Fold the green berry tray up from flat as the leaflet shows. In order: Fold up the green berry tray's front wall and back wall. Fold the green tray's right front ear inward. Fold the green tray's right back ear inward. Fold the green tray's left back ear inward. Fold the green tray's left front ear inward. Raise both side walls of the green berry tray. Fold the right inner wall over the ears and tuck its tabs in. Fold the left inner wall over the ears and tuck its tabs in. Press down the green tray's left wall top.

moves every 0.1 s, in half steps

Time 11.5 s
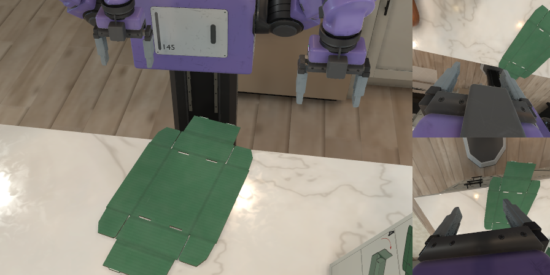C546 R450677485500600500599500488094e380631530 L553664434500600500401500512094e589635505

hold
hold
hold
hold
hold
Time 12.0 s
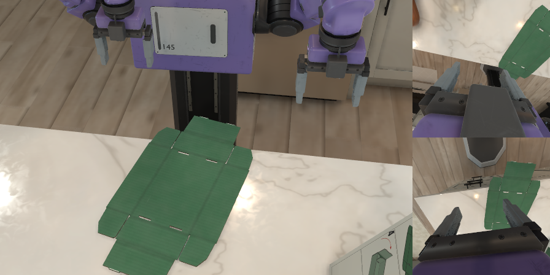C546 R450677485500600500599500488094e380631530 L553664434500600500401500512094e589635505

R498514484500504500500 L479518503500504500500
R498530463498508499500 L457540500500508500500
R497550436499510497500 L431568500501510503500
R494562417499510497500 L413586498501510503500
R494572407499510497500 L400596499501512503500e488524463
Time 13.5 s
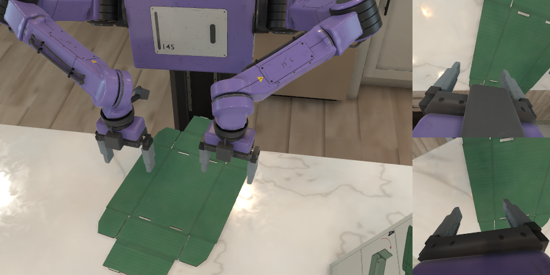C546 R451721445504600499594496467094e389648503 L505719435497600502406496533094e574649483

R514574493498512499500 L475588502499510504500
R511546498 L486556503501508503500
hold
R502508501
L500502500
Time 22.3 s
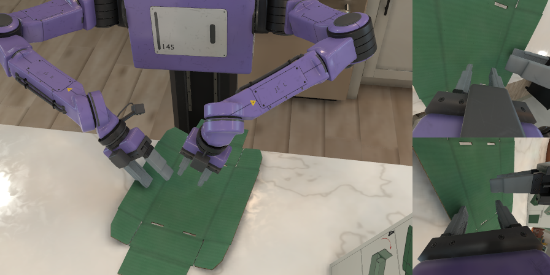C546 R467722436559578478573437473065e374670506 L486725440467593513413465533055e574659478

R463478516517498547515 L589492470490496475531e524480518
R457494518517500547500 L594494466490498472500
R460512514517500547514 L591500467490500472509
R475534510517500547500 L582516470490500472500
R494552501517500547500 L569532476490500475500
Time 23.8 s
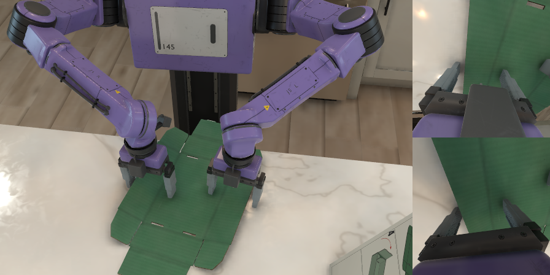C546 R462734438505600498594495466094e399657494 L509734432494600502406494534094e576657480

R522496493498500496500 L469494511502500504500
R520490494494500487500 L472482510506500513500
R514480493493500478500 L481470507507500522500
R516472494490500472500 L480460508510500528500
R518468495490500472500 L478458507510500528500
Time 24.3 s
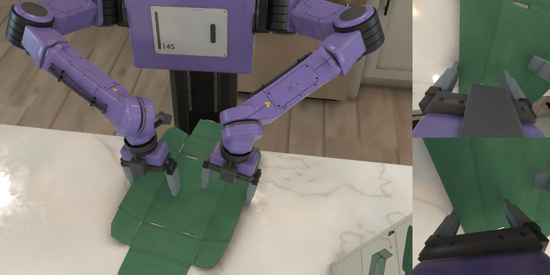C546 R465731437514599495593486466094e396658494 L506730433486599505407486534094e577656481

R518466495490500475500 L478458507510500525500
R515464495491500477496 L480462506509500523496e522512507
R512462496493500478500 L481466507507500522500
R514464497493500478485 L480474508507500522487
R518468495493500478500 L478478507506500520500
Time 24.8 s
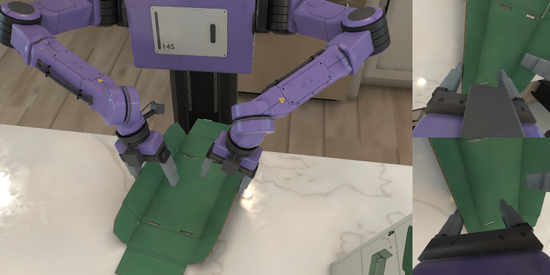C546 R467724437529595490589469467079e389659497 L502723434472595510410470532079e582658482

R522476493490500472487 L473488509506502516487
R525486490487500465500 L469496511
R527494491484500456487 L467506514503500507486
R524504492482500450500 L468514512
R524512492482500455486 L468520512501500503487
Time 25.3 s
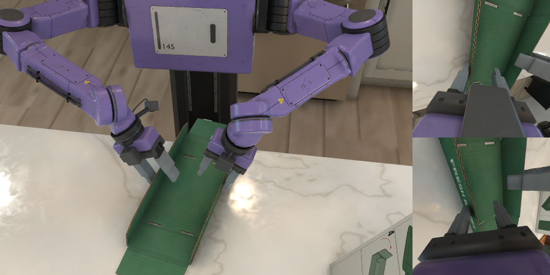C546 R471721435550585482580447471054e381666500 L497722436465593512413463531054e581659482

R528518490487500465500 L468526512
R525518490491502477500 L472524510
R519514493
L489512505
R506504499499500497500
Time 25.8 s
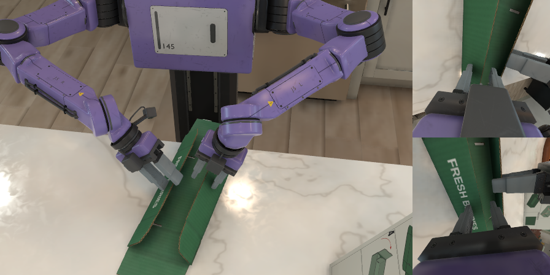C546 R475724434562575477570433474040e378673502 L493725438465593512413463532041e579659480

hold
hold
hold
R491502503506498513500 L507500500499498494500
R476498508510496528500 L518496498498496489500
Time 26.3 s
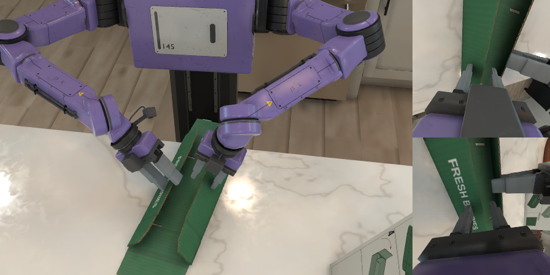C546 R474724434560577478572436474040e378673501 L493725438466593512412464531041e578659480

R460498514514496540500 L540498490495496482500e506492506
R450496518515498546500 L553504485495498482488e511492509
R445496519517500547500 L554510483495500485500e516502508
R446490517517500547500 L546512485498500492468e514502507
R451464516517500547500 L530508491
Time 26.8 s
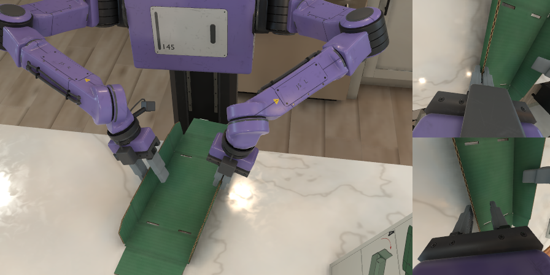C546 R464723437534593489588464470040e384662500 L502726435475596509409474531007e580658482

R462438514515502546500 L515504495500502500500
R476432508514516533500 L504502493500510500500
R487446506511532519497 L498500489500518500500
R490464508507546507497 L492500483498530499500
R487476513506550502500 L487500480498538499500
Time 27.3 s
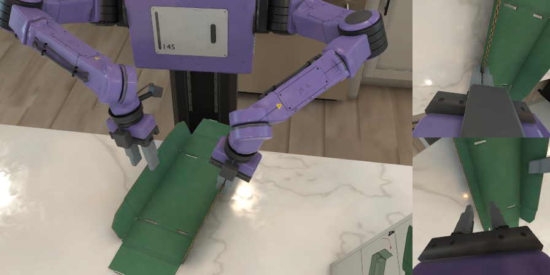C546 R460712439516598493586483452037e391651500 L503726433476596512413474541007e579659481

R483486518504552501500 L484500477498544499500
R484490521506552499497 L482500476500546500500
R483494522506552499500 L481500478500548500500e456522476
R483496522506552499500 L478500479500548500500
R483498522504552501500e485486519 L477502480499546502500
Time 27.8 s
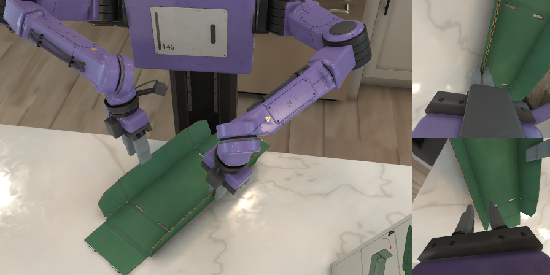C546 R457710443513599491563485424034e388649504 L499726428481596519431474567007e571662476

R482500524504552501496e487484520 L474502481497546501500
R484500525504550501500 L473500482497546501500
R484502525506550499497 L473500482498548499500
R482500524506552499500 L469500485500548500500
R482502524506552499500 L468500486500546500500
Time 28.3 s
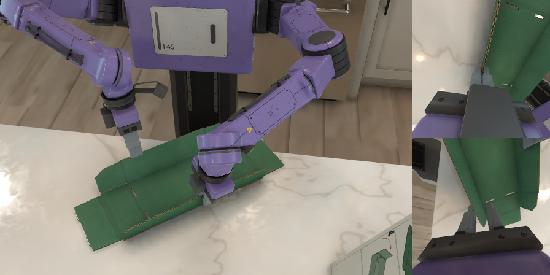C546 R453710448510599490531487406027e385646507 L494726425488596524457473586007e559666472

R482502524504552501500 L466500487499546502500
R482502524504552501496 L466500490497546501500
R484502525504552501500 L465500491497546501500
R482502524504552498500 L464500493497546501500
R482502524504552498500 L467500495500542500500e443522499
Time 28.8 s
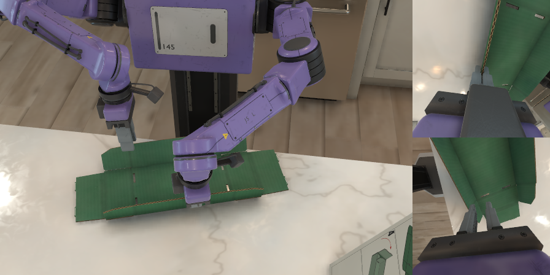C546 R450711453507599490495490401023e382645511 L487726423496597526487474596007e546668470

R482500524506552499496 L472500499500534500500e455518499
R482500524504552501500 L481500500500522500500
R484502525504550501500
R484502525504550501500
R484502525506552499496
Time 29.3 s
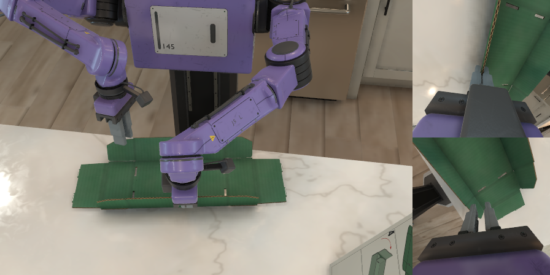C546 R446711458504600491460493409015e379644514 L484726422500596526499474596007e540671470

R484502525506552499500
R484502525506552499500
R484502525504552501500
R484502525504552501496
R484502525504552501500
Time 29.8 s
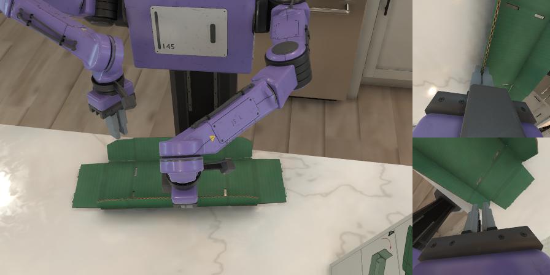C546 R442712463501600493429496429011e376644517 L484726422500596526499474596007e540671470

R484502525506550499500
R482502524506550499500
R484502525506552499497
R484502525504552501500
R484502525504552501500
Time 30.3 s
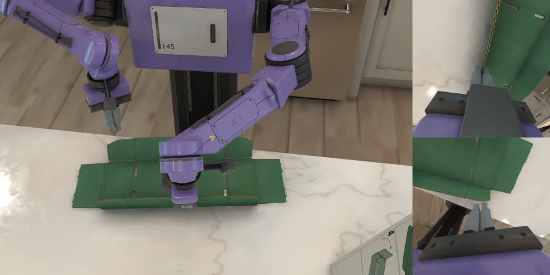C546 R439712468500600496409499459006e374645520 L484726422500596526499474596007e540671470

R485502523504552501500
R485502523506552499494
R487502520506552499500
R490502515504548498500
R493500510503534499500
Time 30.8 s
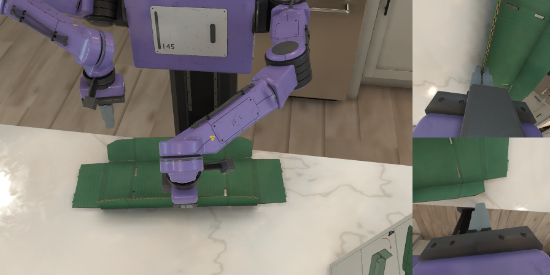C546 R436713472500600500400500494000e371646523 L484726422500596526499474596007e540671470

hold
hold
hold
hold
L500500500499500502530
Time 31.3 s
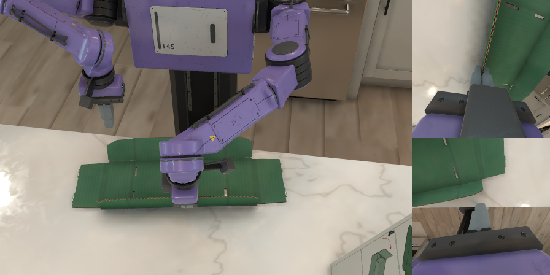C546 R436713472500600500400500499000e371646524 L484726422500596526499474596012e540671470

hold
hold
hold
L501492498
L498452492
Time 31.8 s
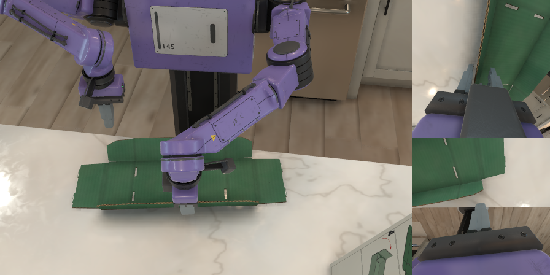C546 R436713472500600500400500499000e371646524 L484726422499597526499474597037e540670470

R501500503 L499414490498498499500
R498502511 L518412509495488497500
R495502523 L541440539493474496503
R496514524 L565466564489464495500e638448516
R500528519 L579480580489458495516e653454529
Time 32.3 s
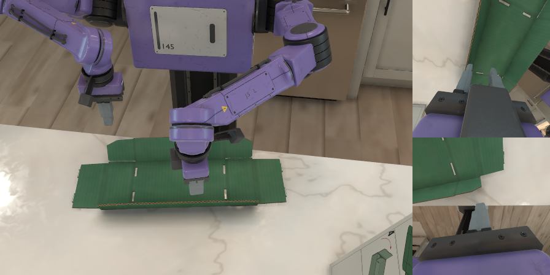C546 R435714475500600500400500499000e369646525 L490713427498598521485479597053e549661472

R501542510 L584492586486456496500e651462539
R499550504 L583502588487454494516e638470548
R498552503 L573532579487454494500
R499552502 L558564562487454494516
R499550502 L539588540487454494500
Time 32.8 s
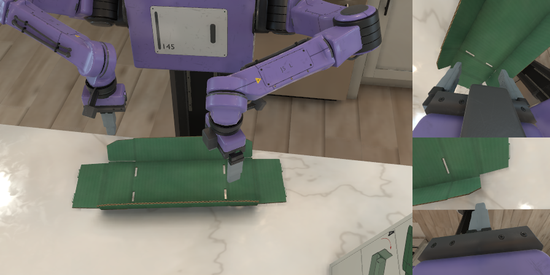C546 R435724476500600500400500499000e368650524 L505718443497599510454490588088e576656481

R500550500 L521596519487454494507
R500544500 L508584505487454494500e510516499
R500536500 L503568499487454494500e502512497
R500524500 L500550500491464496500
L500540500
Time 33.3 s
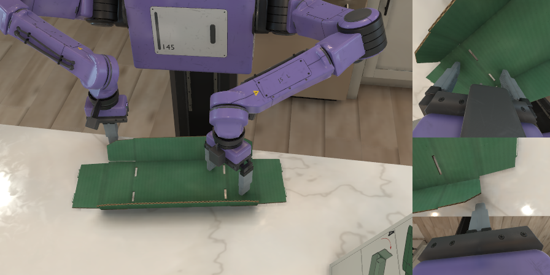C546 R435731476500600500400500499000e368653521 L506733444500600501430499571094e579658481

L502528501
L500516500498498499500
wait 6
R499500497
hold
hold
R499500497
hold
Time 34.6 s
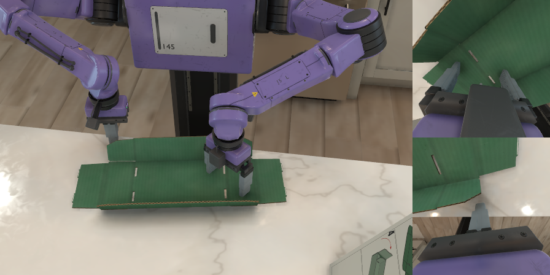C546 R435732476500600500400500499000e368653521 L506734444500600500428500570094e579658481

hold
R506502473
R510504449
R514504428
R516506422
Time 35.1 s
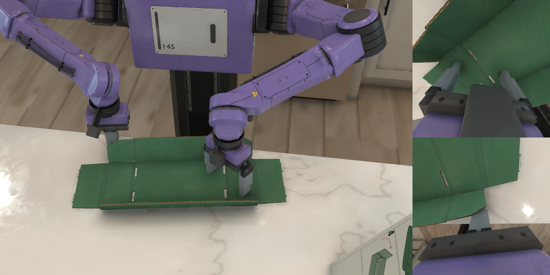C546 R437732469500600500400500499000e371652517 L506734444500600500428500570094e579658481

R510504418
R510502418
R523502417
R544500419
R564500435
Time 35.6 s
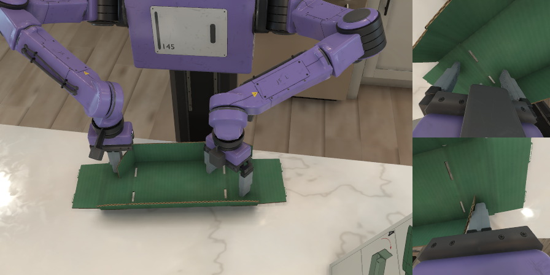C546 R442732453500600501400500499000e381653507 L506734444500600500428500570094e579658481

R577500455
R580502481
R578502501
R568502521
R557500530
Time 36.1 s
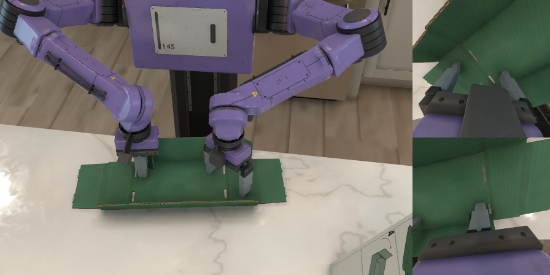C546 R457732451500600500400500499000e392653498 L506734444500600500428500570094e579658481

R536500526
R513500513
R469500485
R425500461
R390500442
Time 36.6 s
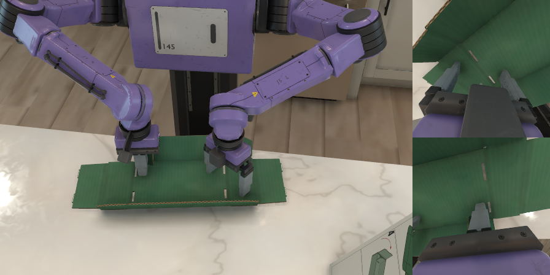C546 R453732450500600500400500499000e391653499 L506734444500600500428500570094e579658481

R372498435
R368498428
R372500421
R394500402
R420502388
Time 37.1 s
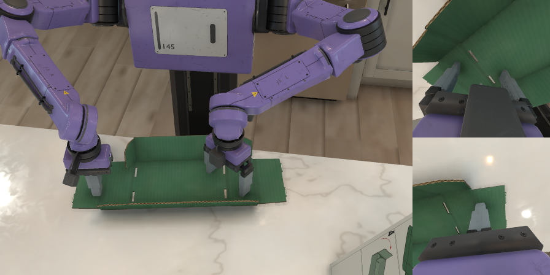C546 R429732434501600500400501499000e384656502 L506734444500600500428500570094e579658481

R459502384
R488502391
R508502400 L502512501
R523502407
R548504431
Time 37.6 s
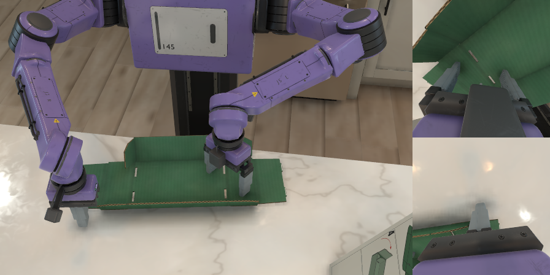C546 R427732413500600501400500499000e398663492 L506734444500600500428500570094e579658481

R571504461
R569504504
R550502540
R529502565
R517500576
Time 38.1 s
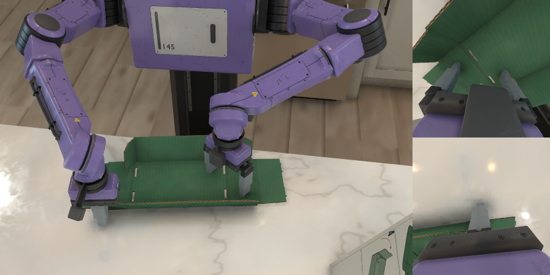C546 R437732417500600500400500499000e403663490 L506734444500600500428500570094e579658481

R512500580
R511500581
R524500580
R542502578
R563502565
